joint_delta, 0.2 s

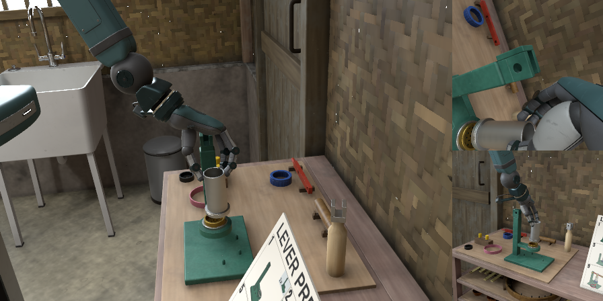R joints 1 32 121 -17 -37, 600 -14 204, 20 -36 -91, 88 47 1, 30, tips 17 23 124, 24 65 124, 6 71 126. Torso joints 750. Base. Camera 761 -727 584, -16 89 -42, 99 15 -7

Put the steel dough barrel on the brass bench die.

R503513500493500485t500514497i499497500m500488496 B500500500
